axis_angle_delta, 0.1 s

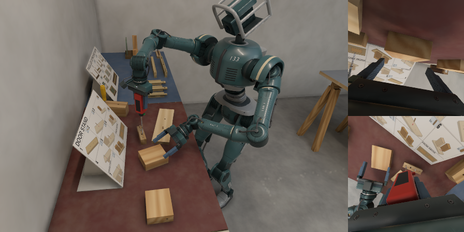R 573 -99 248, 1 -1 -100, 29 -96 1, 44. L 564 49 72, 87 -16 -46, 19 98 0, 110. Base. Camera 1023 692 822, -52 -63 -58, -78 62 3

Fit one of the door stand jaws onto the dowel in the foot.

right position: 0.0 0.0 0.1; gripper: 3.4
left position: 1.0 -0.5 -1.8; rotation: -0.23 0.46 0.85 0.6
base: 0.0 0.0 0.0
